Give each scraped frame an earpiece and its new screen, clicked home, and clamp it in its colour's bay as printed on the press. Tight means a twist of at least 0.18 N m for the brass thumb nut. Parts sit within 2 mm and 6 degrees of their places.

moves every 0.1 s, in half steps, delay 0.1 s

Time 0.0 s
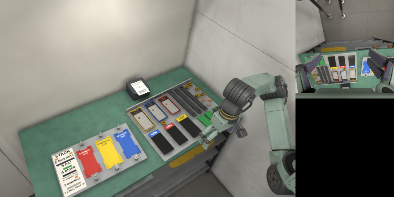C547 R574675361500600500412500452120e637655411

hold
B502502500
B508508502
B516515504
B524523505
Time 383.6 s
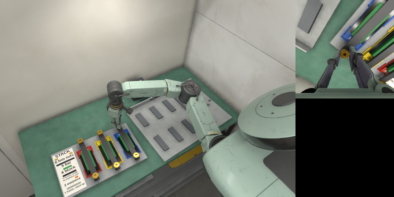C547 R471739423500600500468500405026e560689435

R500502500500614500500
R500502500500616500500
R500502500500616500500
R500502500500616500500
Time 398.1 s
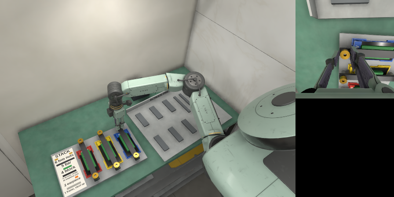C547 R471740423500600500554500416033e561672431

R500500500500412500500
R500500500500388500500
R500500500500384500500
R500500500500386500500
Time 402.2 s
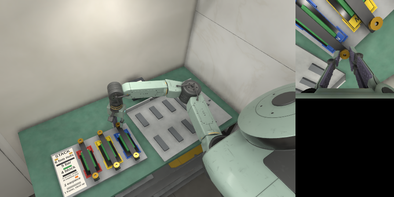C547 R471740423500600500408500539026e560689435

R500500500500616498500
R500500500500618500500
R500500500500616500500
R500500500500616500500
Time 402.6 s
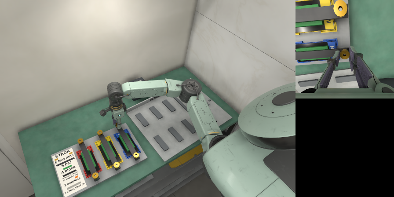C547 R471740423500600500467500594026e560687435

R500500500498616500500
R500500500498616500500
R498500500500614500500
R498500500500616500500
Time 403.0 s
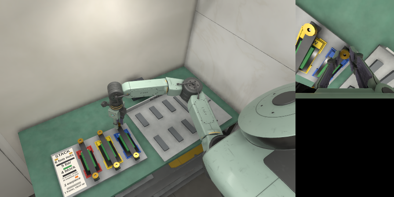C547 R471740423500600499547501588026e561684434

R498500500500616500500
R498500502500616500500
R500500502500616500500
R500500502500614500500
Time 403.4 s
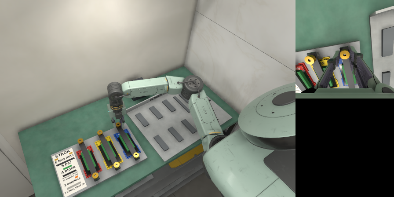C547 R471741423500600500597500524026e561680434

R500500502500614500500
R500500502500618500500
R500500502500614500500
R500500502500606500507e497484493
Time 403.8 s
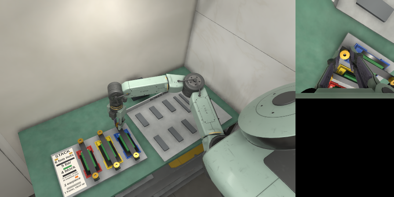C547 R471741423500600500583500445026e561675432

R500500502500570498500
R500500502500522500500
R500500500500462500500
R500500500500414500500
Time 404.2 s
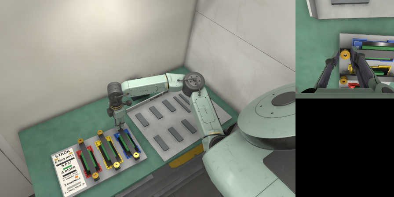C547 R471741423500600500557500418033e561673431

R498500498500388500500
R500500500500384500500
R500500500500384500500
R500500500500386500500
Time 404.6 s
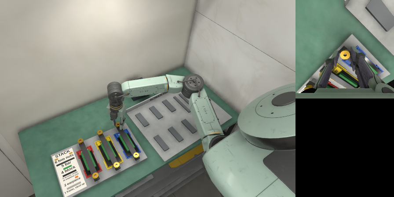C547 R471740423500600500598500482033e561676433

R498500498502386500500
R500500498502384500500
R500500500500384500500
R500500500500386500500
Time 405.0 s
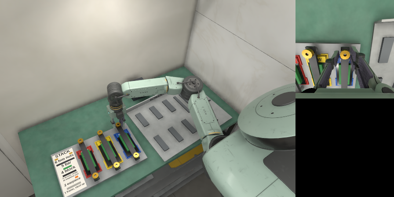C547 R470741423500600500579500561033e560680434

R500502498500388500500
R502500500500386500500
R502500500500384500500
R502500500500388500500e499522504
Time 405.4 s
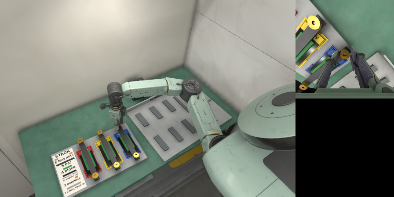C547 R471740423500600500509500600033e560684434

R500500500500386500500
R500500500500384500500
R500500500500384500500
R500500500500386500500
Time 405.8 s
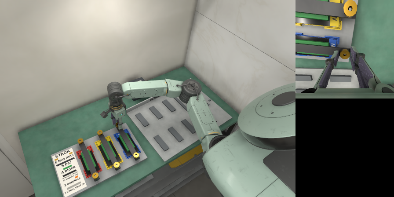C547 R471741423500600500433500574033e560688435

R500500500500388500500
R500500502500388500500
R500500502500386500500
R500500500500386500500
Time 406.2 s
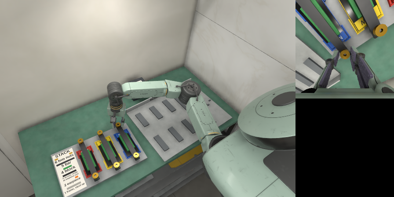C547 R471740423500600500400500501033e560690435

R500502500502386500500
R500502500502386500500
R500500502500384500500
R500500500500394500491
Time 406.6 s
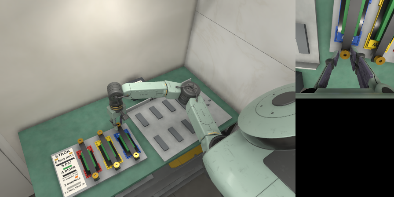C547 R471741423500600501432501427033e560691435

R500500500500432500500
R500500500500472500500
hold
hold
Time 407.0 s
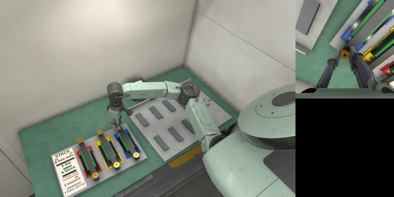C547 R471741423500600500467500405026e559692435

R500498500500500500500
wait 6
R500496500500544500500e502502500
R500498500500588500500
R500498500500606500500
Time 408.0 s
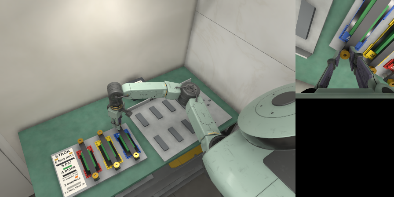C547 R471741423500600500448500414026e559692435

R500498500500606500500
R500498500500606500500
R500498500500610500500
R500498500500608500500
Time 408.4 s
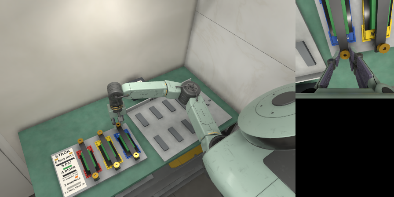C547 R471741423500600500403500475026e560691435

R500498500500606500500
R500498500500608500500e500496500
R500498500500608500500
R500498500500610500500
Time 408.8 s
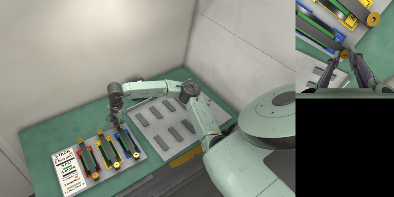C547 R471741422500600500414500550026e560689435

R500498500500608500500
R500498500500608500500
R500498500500608500500
R500498502500608500500
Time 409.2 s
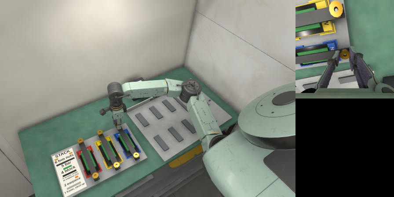C547 R471741422500600500474500597026e560687435

R500498502500610500500
R500498502500610498500
R500498502500610498500
R500498502500608500500
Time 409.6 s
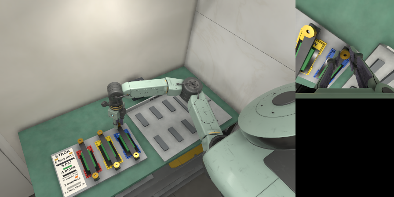C547 R471741422500600500550500586026e560684434

R500498502500606500500
R500498502500608500500
R500498502500604500490
R500498502500566500490e500494498
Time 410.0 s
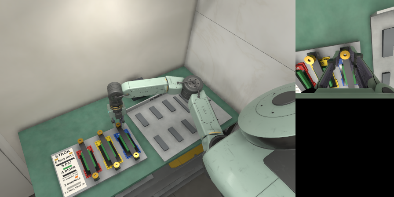C547 R470741423500600499597500526026e561680434

R500498500500532498490
R500498500500530498500
R500498500500546500500
R502498500500556500500
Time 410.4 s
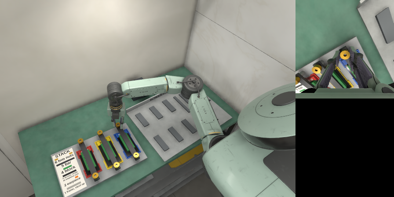C547 R470741423500600500600500495025e560679433

R500498500500558500500
R500498500500558500500
R500498500500558500500
R498498500500560500500
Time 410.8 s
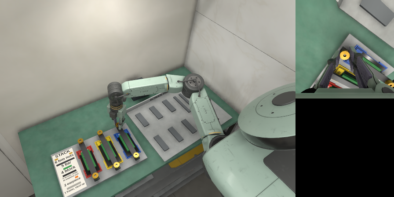C547 R471741423500600500589500455025e561676433

R498498500500556500500
R498498500500538500500
hold
hold
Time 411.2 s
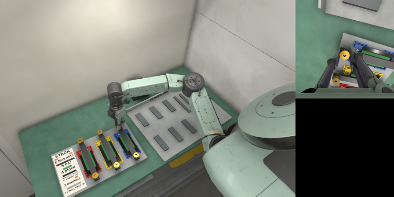C547 R471741423501600500572500431026e560674432

R498498502500504502510
R498498500500504502508
hold
hold
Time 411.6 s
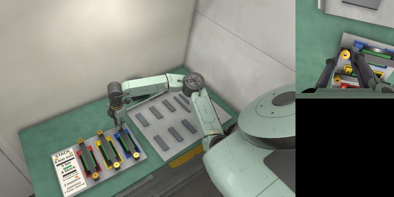C547 R470740423500600500571500430034e561674432

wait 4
R500502500
hold
R500502500
hold
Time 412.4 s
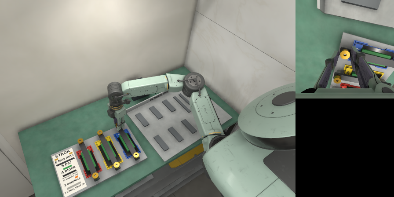C547 R470741423500600500571500429034e561674432

hold
R500478500
R502454498500498500506
R512434492500490500500
R522426486500482500514
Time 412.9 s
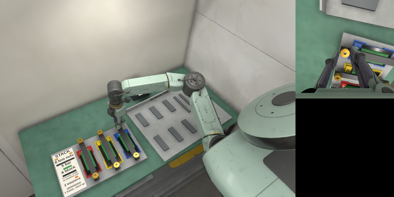C547 R471737423500600500571500430034e561672431

R533436479500474498500e530476496
R541452474500468498512e532498505
R544462469500464500500e535506508
R543464471500464500514
